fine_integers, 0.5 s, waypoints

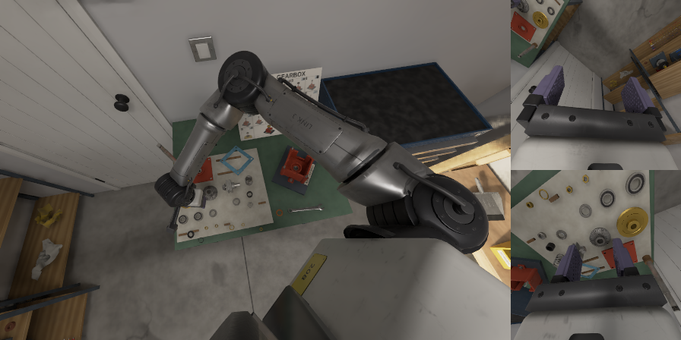R 445 16 1004, -1 0 -100, 78 63 0, 52. L 486 394 1434, 0 0 -100, 0 100 0, 94. Base. Head -47 68. Camera 198 -42 1629, 25 -28 -93, -74 -68 0
44525,1647,100394,-13462,-28294,17,5172,48631,39444,143359,-2,31409,16,9400,0,0,0,-8288,11874

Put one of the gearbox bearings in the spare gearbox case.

45343,6430,88355,-13496,-28214,-37,5172,48626,39467,143264,-6,31412,2,9400,-10,8,-1,-8280,11874
